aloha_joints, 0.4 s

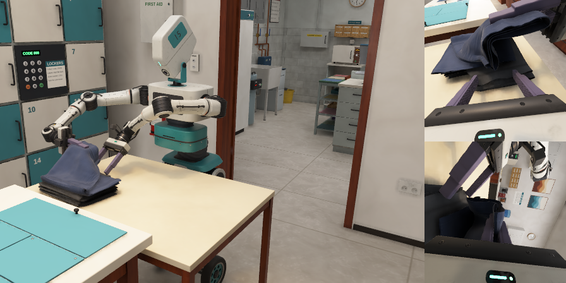R joints 87 42 -117 56 15 79 155, 558 -142 163, -3 100 -9, 0 9 100, 8. L joints 98 -16 -119 93 -134 80 123, 502 -121 53, 79 -2 -61, -2 -100 1, 100. Torso joints 306. Base. Camera 1635 1294 725, -79 -54 -29, -57 82 3
[1.719, -0.277, -2.074, 1.620, -2.337, 1.405, 2.142, 0.78, 1.519, 0.727, -2.044, 0.974, 0.261, 1.382, 2.711, 0.07, 0.306, 0.000, 0.000, 0.000]

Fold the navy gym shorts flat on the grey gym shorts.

[1.643, -0.269, -2.058, 1.604, -2.391, 1.441, 2.116, 0.78, 1.508, 0.722, -2.044, 0.965, 0.262, 1.385, 2.703, 0.06, 0.311, 0.000, 0.000, 0.000]
